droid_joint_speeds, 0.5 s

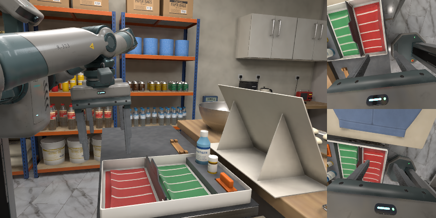R joints 100 80 -80 133 104 -99 -39, 405 -397 180, 7 5 -100, -100 -6 -7, 90. L joints 116 -6 -95 108 -73 74 25, 389 -176 180, 7 -5 -100, -100 -7 -7, 90. Torso joints 655. Base. Camera 443 -930 387, 18 97 -18, 98 -18 3

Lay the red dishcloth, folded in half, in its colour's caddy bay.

[0.13, 0.00, -0.10, 0.00, 0.03, 0.00, -0.01, 0.30, 0.01, 0.00, 0.02, -0.01, 0.02, 0.02, -0.01, 0.29, 0.000, 0.000, 0.000, 0.000]
